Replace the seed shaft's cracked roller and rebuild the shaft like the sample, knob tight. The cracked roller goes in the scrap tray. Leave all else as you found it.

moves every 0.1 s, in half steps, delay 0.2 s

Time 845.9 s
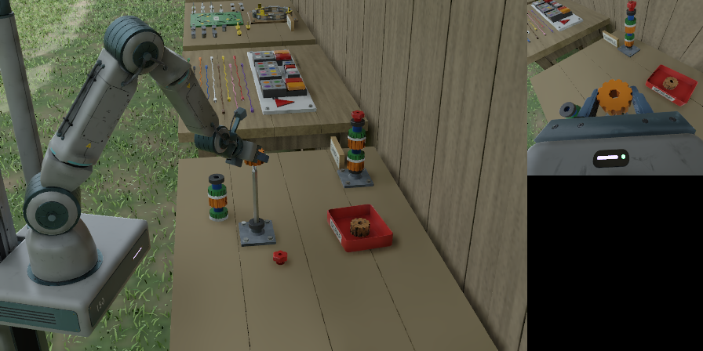C528 R488693645544557569584500446055e432589563

R500526500
R500526500
R500522500
R500514498
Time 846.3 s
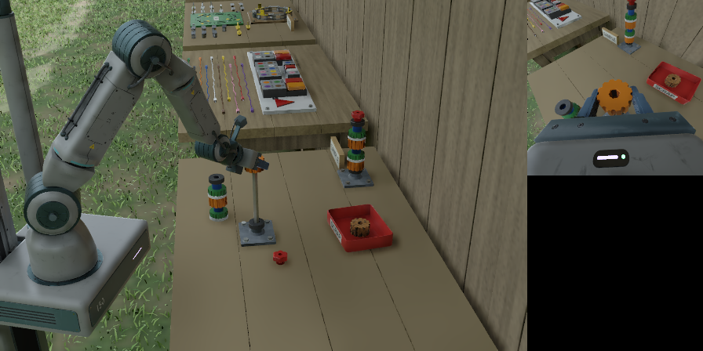C528 R488699645544557569584500446055e435592565

hold
hold
hold
R500516498
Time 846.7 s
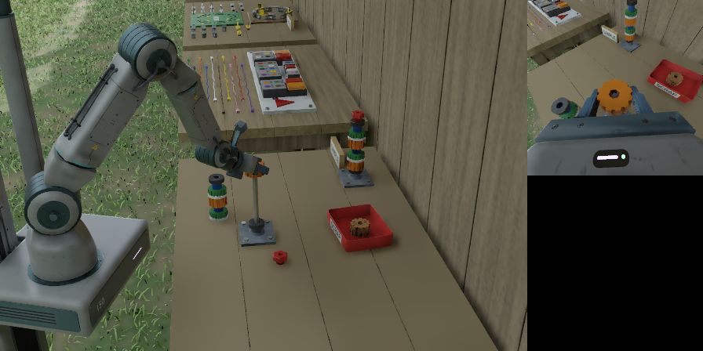C528 R488701645544557569584500446055e436593566

R500536498
R500562498
R500576498
R500584498
R500588498
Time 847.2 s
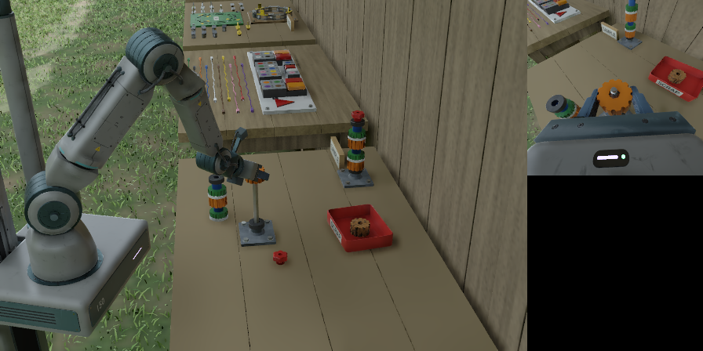C528 R488710645544557569584500446055e443600570

R500588498
R500586498
R500576498
R500564498
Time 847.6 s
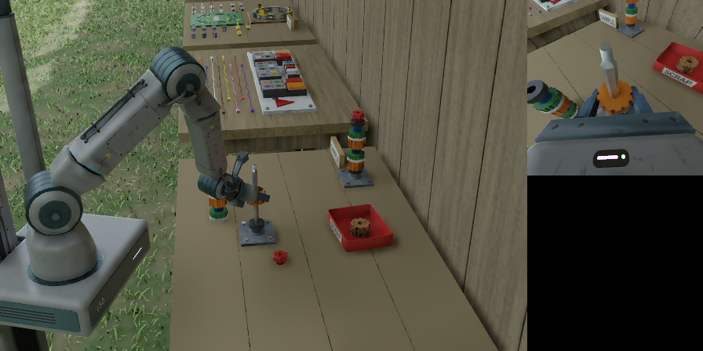C528 R488727645544557570584500446055e453613576

R500546498
R500528498
R502514498
hold
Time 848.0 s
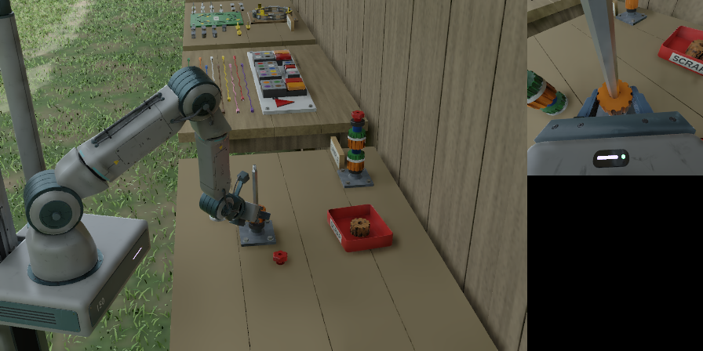C528 R488739645544557570584500447055e457622579

hold
R500500498498500500521
hold
hold
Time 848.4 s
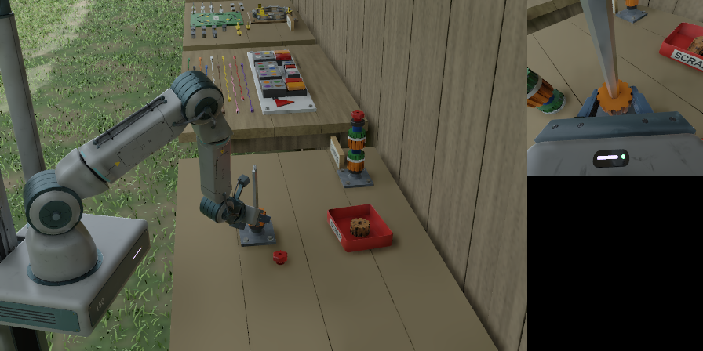C528 R488740645544557570585500447055e458623579

hold
R500498498
R492496487
R481494471
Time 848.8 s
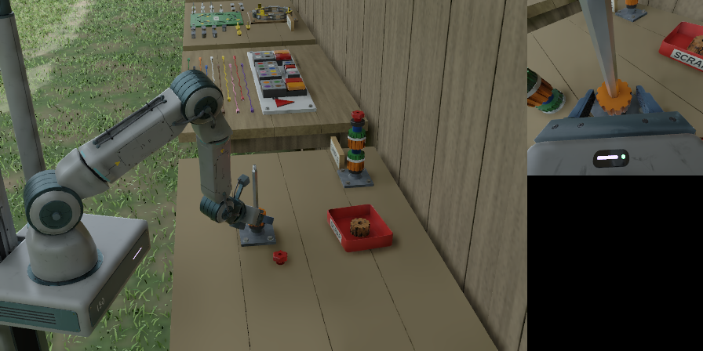C528 R488740645544558569584500447076e458622579

R464490449
R448490439
R428494465
R416500505
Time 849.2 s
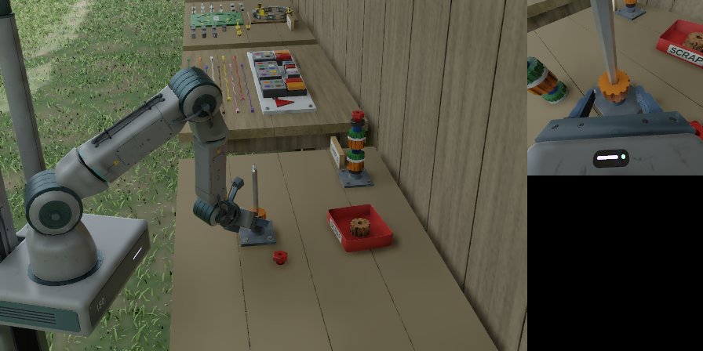C528 R481739636544558569584500446076e457619575

R409504542500498500500
R412508558
R415508564
R417510566
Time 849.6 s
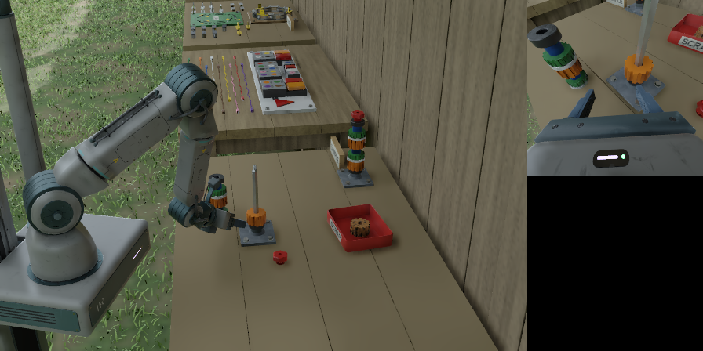C528 R464739641543557569585500447076e453620585

R434520567500498500500
R456530566
R482534553
R499528535
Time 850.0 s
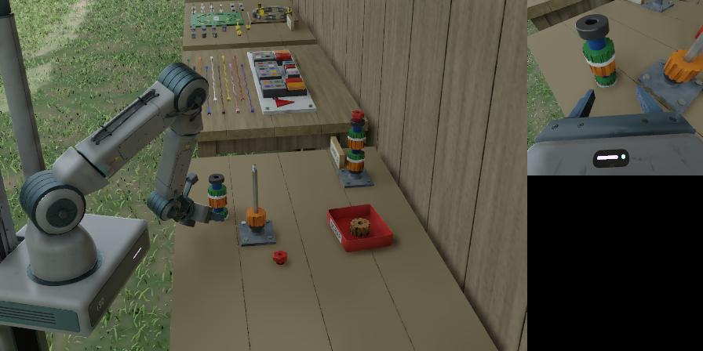C528 R451743655543557570585500448076e447625599

R506516515
hold
hold
hold
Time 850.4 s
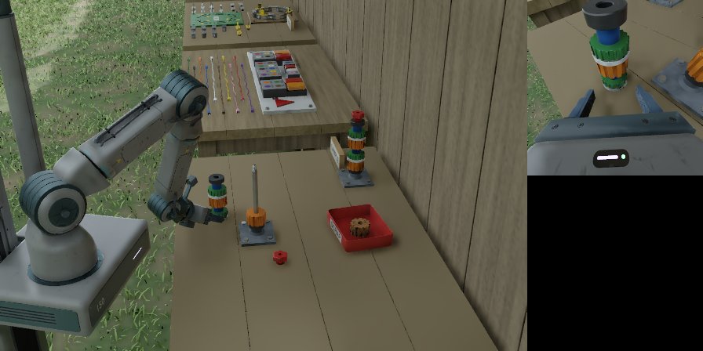C528 R451747659543557570585500448076e447630602

hold
R508504511
R514508522
R519512531
R519512533
R519510533
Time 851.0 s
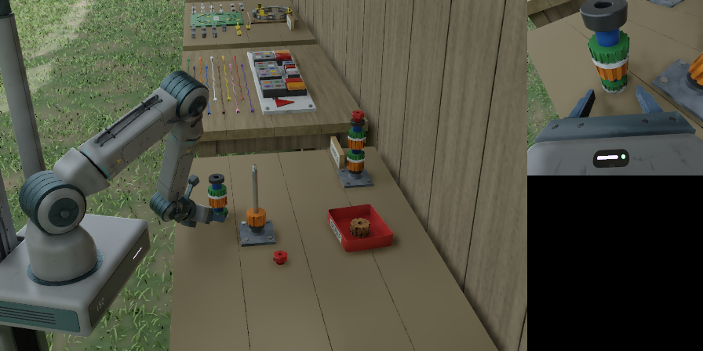C528 R453748662543557570585500448076e447631603

R517508532
R514506526
R513504520
R508502511
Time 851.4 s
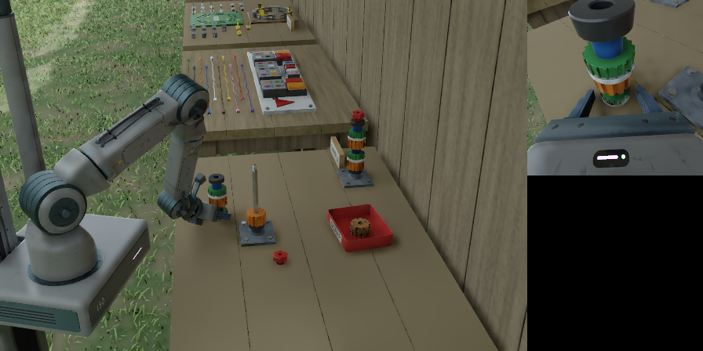C528 R456750669543557570585500448076e447633604

hold
hold
hold
hold
